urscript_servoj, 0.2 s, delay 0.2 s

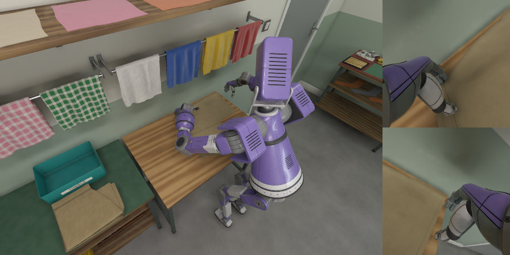R joints 56 54 -28 110 39 -79 40, 537 -302 123, 0 0 -100, 99 -13 0, 60, tips 15 9 125, 21 84 125, 4 84 125, -12 85 122. L joints 72 27 -55 83 28 -65 40, 613 106 21, 0 0 -100, -99 12 0, 60, tips 15 -9 124, 21 -84 126, 4 -84 125, -12 -85 122. Torso joints 436. Base. Camera -201 669 1052, 51 -41 -75, -61 -79 2
servoj([0.9792, 0.9394, -0.4812, 1.9169, 0.6846, -1.3738, 0.6922]) # right
rq_move(95) # right
set_thumb([0.015, 0.009, 0.125]) # right
set_index([0.021, 0.084, 0.125]) # right
set_middle([0.004, 0.084, 0.125]) # right
set_ring([-0.012, 0.085, 0.122]) # right
servoj([1.2504, 0.4693, -0.9663, 1.4531, 0.4868, -1.1316, 0.6944]) # left
rq_move(96) # left
set_thumb([0.015, -0.009, 0.124]) # left
set_index([0.021, -0.084, 0.126]) # left
set_middle([0.004, -0.084, 0.125]) # left
set_ring([-0.012, -0.085, 0.122]) # left
set_torso([0.436])
set_base([0.000, 0.000, 0.0000])

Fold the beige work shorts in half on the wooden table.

servoj([1.0459, 0.8508, -0.5278, 1.8048, 0.6392, -1.3613, 0.6548]) # right
rq_move(94) # right
servoj([1.2504, 0.4692, -0.9663, 1.4522, 0.4871, -1.1309, 0.6940]) # left
rq_move(95) # left
set_index([0.021, -0.085, 0.126]) # left
set_base([0.000, 0.000, 0.0002])
